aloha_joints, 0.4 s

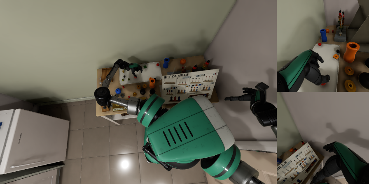R joints 23 133 38 129 130 -65 99, 328 -108 439, 16 52 -84, 87 -47 -13, 96, tips 15 -12 123, 21 106 124, 4 106 125, -13 107 122, -28 104 102. L joints 87 116 -100 96 139 -58 -46, 297 518 75, -8 -42 -90, -98 21 -1, 31, tips 15 -15 125, 15 -78 125, 6 -44 74, -10 -40 66, -21 -39 60. Torso joints 276. Base. Camera -104 110 1070, 24 28 -93, 59 -80 -9
[1.514, 2.027, -1.752, 1.671, 2.426, -1.014, -0.796, 0.32, 0.015, -0.015, 0.125, 0.015, -0.078, 0.125, 0.006, -0.044, 0.074, -0.010, -0.040, 0.066, -0.021, -0.039, 0.060, 0.402, 2.324, 0.666, 2.259, 2.269, -1.134, 1.731, 1.00, 0.015, -0.012, 0.123, 0.021, 0.106, 0.124, 0.004, 0.106, 0.125, -0.013, 0.107, 0.122, -0.028, 0.104, 0.102, 0.276, 0.000, 0.000, 0.000]

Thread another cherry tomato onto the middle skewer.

[1.533, 2.029, -1.857, 1.563, 2.499, -1.025, -0.892, 0.32, 0.015, -0.015, 0.125, 0.015, -0.078, 0.125, 0.006, -0.044, 0.074, -0.010, -0.040, 0.066, -0.021, -0.039, 0.059, 0.402, 2.324, 0.665, 2.259, 2.268, -1.134, 1.730, 1.00, 0.015, -0.012, 0.123, 0.021, 0.106, 0.124, 0.004, 0.106, 0.125, -0.013, 0.107, 0.122, -0.028, 0.104, 0.102, 0.276, 0.000, 0.000, 0.000]
